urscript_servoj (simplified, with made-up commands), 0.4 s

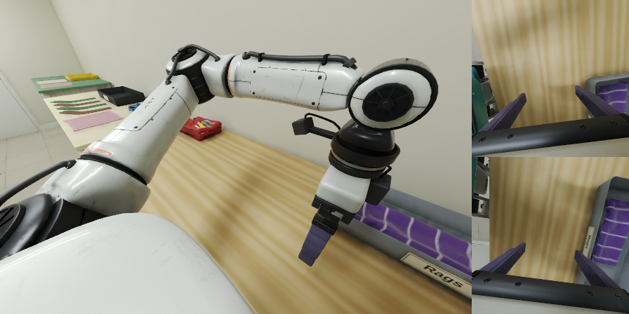R joints 112 43 -93 111 106 -94 -29, 414 -164 163, 5 0 -100, 99 14 5, 128. L joints 115 32 -94 113 110 -90 -1, 378 94 163, 5 0 -100, 99 14 5, 128. Torso joints 274. Base. Head 49 34. Camera 128 67 461, 54 62 -56, 75 -66 0
right: servoj([1.9545, 0.7432, -1.6269, 1.9374, 1.8586, -1.6367, -0.5116])
right: rq_move(0)
left: servoj([2.0039, 0.5520, -1.6387, 1.9792, 1.9205, -1.5683, -0.0180])
left: rq_move(0)
set_torso([0.274])
set_base([0.000, 0.000, 0.0000])
set_head([0.8512, 0.5992])

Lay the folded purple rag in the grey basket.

halt
